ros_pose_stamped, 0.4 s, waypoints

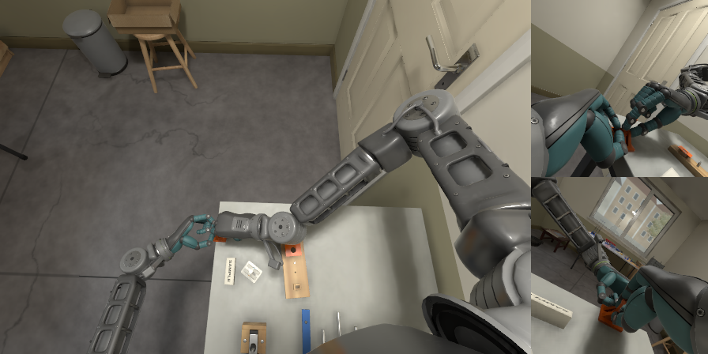R 361 30 29, 25 33 -91, 57 71 41, 1, tips 15 36 123, 16 60 125, 7 45 63, -10 43 56. L 372 40 11, -51 -81 -29, -79 58 -22, 0, tips 17 -36 106, 19 -56 107, 6 -43 74, -10 -40 66. Base. Camera 209 -28 729, 31 -18 -93, -50 -87 0
right_pose: {position: {x: 0.3609, y: 0.0295, z: 0.0287}, orientation: {x: 0.325, y: 0.922, z: 0.201, w: 0.066}}
right_gripper: {position: 0.0012}
right_thumb: {thumb_x: 0.0152, thumb_y: 0.0364, thumb_z: 0.1228}
right_index: {index_x: 0.0156, index_y: 0.0599, index_z: 0.1248}
right_middle: {middle_x: 0.0067, middle_y: 0.0452, middle_z: 0.0626}
right_ring: {ring_x: -0.0099, ring_y: 0.0427, ring_z: 0.0558}
left_pose: {position: {x: 0.3717, y: 0.0399, z: 0.0113}, orientation: {x: 0.304, y: -0.743, z: 0.346, w: 0.486}}
left_gripper: {position: 0.0000}
left_thumb: {thumb_x: 0.0175, thumb_y: -0.0362, thumb_z: 0.1057}
left_index: {index_x: 0.0187, index_y: -0.0564, index_z: 0.1066}
left_middle: {middle_x: 0.0065, middle_y: -0.0430, middle_z: 0.0744}
left_ring: {ring_x: -0.0099, ring_y: -0.0400, ring_z: 0.0663}
base: {forward: 0.0000, left: 0.0000, turn_left: 0.000}

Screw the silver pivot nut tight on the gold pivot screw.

right_pose: {position: {x: 0.3610, y: 0.0290, z: 0.0240}, orientation: {x: 0.325, y: 0.922, z: 0.200, w: 0.066}}
right_gripper: {position: 0.0000}
right_thumb: {thumb_x: 0.0147, thumb_y: 0.0448, thumb_z: 0.1201}
right_index: {index_x: 0.0180, index_y: 0.0441, index_z: 0.1191}
right_middle: {middle_x: 0.0066, middle_y: 0.0453, middle_z: 0.0627}
right_ring: {ring_x: -0.0099, ring_y: 0.0419, ring_z: 0.0565}
left_pose: {position: {x: 0.3706, y: 0.0388, z: 0.0108}, orientation: {x: 0.304, y: -0.743, z: 0.346, w: 0.486}}
left_thumb: {thumb_x: 0.0173, thumb_y: -0.0416, thumb_z: 0.1062}
left_index: {index_x: 0.0187, index_y: -0.0534, index_z: 0.1086}
left_middle: {middle_x: 0.0064, middle_y: -0.0432, middle_z: 0.0747}
left_ring: {ring_x: -0.0099, ring_y: -0.0400, ring_z: 0.0666}
